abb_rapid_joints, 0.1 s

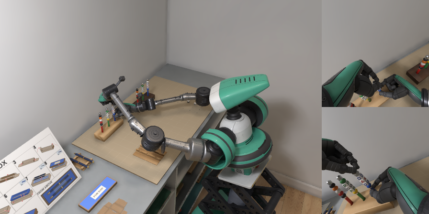R joints 108 -7 -93 50 45 -22 126, 722 266 77, 17 92 -36, 98 -18 1, 0, tips 17 36 124, 17 55 125, 7 45 63, -10 43 56, -22 42 51. L joints 126 43 -86 53 103 -71 20, 723 272 171, -1 -41 -91, -100 0 1, 0, tips 16 -38 123, 17 -52 124, 6 -44 64, -10 -42 57, -22 -41 52. Torso joints 123. Base. Camera -313 1120 1092, 51 -63 -58, -78 -63 1
T_ROB_R: MoveAbsJ [107.7,-6.8,-93.3,50.1,45.4,-21.5,126.2], vmax, fine, tool0;
T_ROB_R: g_MoveTo 0.0;
T_ROB_R: Set_thumb [16.9,36.2,124.1];
T_ROB_R: Set_index [17.1,55.3,125.3];
T_ROB_R: Set_middle [6.8,44.8,62.9];
T_ROB_R: Set_ring [-9.8,42.9,56.2];
T_ROB_R: Set_little [-21.8,41.8,50.8];
T_ROB_L: MoveAbsJ [125.9,42.6,-85.7,53.4,103.3,-70.8,20.0], vmax, fine, tool0;
T_ROB_L: g_MoveTo 0.0;
T_ROB_L: Set_thumb [16.2,-38.0,123.0];
T_ROB_L: Set_index [17.2,-51.9,123.8];
T_ROB_L: Set_middle [6.3,-44.3,64.2];
T_ROB_L: Set_ring [-10.2,-41.7,57.2];
T_ROB_L: Set_little [-21.5,-41.0,51.7];
Set_torso [122.8];
Set_base [0.0,0.0,0.0];

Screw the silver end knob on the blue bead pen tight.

T_ROB_R: MoveAbsJ [107.7,-6.5,-93.3,50.4,45.3,-21.6,126.3], vmax, fine, tool0;
T_ROB_R: Set_thumb [19.0,53.2,118.0];
T_ROB_R: Set_index [19.1,40.1,119.5];
T_ROB_R: Set_middle [6.7,45.0,63.3];
T_ROB_R: Set_ring [-9.9,43.1,56.1];
T_ROB_R: Set_little [-21.5,41.8,50.7];
T_ROB_L: MoveAbsJ [125.9,42.6,-85.7,53.4,103.2,-70.9,20.1], vmax, fine, tool0;
T_ROB_L: g_MoveTo 10.3;
T_ROB_L: Set_thumb [14.2,-26.9,125.0];
T_ROB_L: Set_index [14.2,-65.9,125.8];
T_ROB_L: Set_middle [6.3,-43.3,74.1];
T_ROB_L: Set_ring [-10.0,-39.8,66.4];
T_ROB_L: Set_little [-20.4,-38.7,59.7];
Set_base [0.1,-0.1,0.0];
